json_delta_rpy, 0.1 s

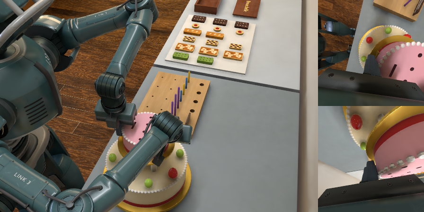R 483 58 1050, 0 61 -79, -100 0 0, 0. L 316 49 1047, 0 18 -98, 100 -1 0, 0. Base. Camera 586 -682 1822, -15 74 -66, 98 20 0

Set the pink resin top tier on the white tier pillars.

{"right": {"position": {"x": 1.9, "y": -0.5, "z": 6.5}}, "left": {"position": {"x": -2.2, "y": -0.1, "z": 6.2}}}
